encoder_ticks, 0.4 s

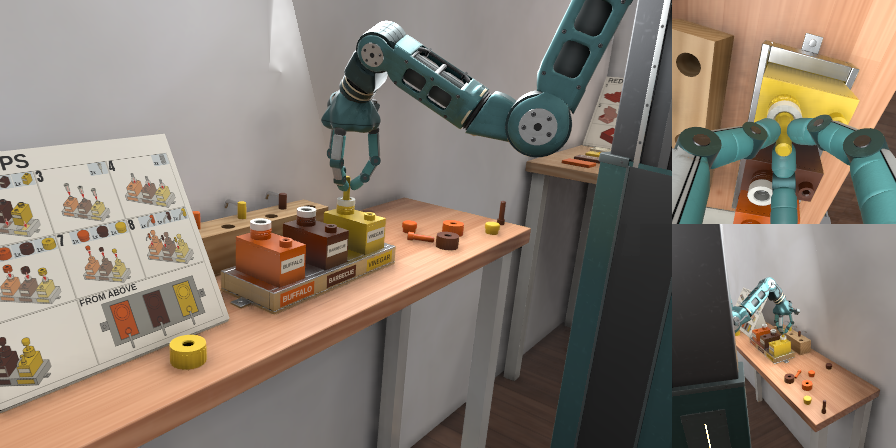R joints 48 10 109 -23 -85 -147, 317 -324 144, 1 -1 -100, -8 100 -1, 8, tips 0 -12 151, 10 6 151, -11 6 151. Torso joints 813. Base. Camera 854 586 397, -47 -83 -30, -87 48 4
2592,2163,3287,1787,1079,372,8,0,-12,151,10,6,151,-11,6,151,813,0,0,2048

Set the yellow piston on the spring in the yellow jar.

2593,2163,3284,1788,1081,372,18,0,-19,152,17,9,151,-17,10,151,813,0,0,2048
